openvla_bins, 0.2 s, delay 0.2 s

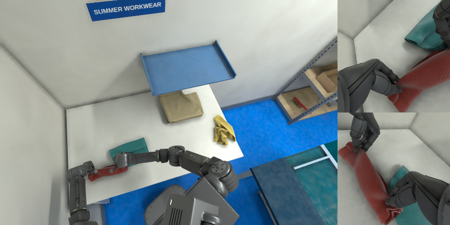R -319 338 1129, -3 73 69, -59 -57 57, 5, tips 13 25 106, 17 42 105, 3 43 105, -10 40 102, -23 40 92. L -475 368 1103, 8 69 71, 29 67 -68, 4, tips 13 -24 106, 21 -40 105, 2 -42 106, -11 -38 102, -24 -40 92. Base. Camera 1214, 6 -47 -88

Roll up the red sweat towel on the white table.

126 125 130 124 131 126 0 128 128 128 128 128 128 128 128 128 128 128 128 128 128 128 126 125 131 124 129 127 0 128 128 128 128 128 128 128 128 128 128 128 128 128 128 128 128 128 128
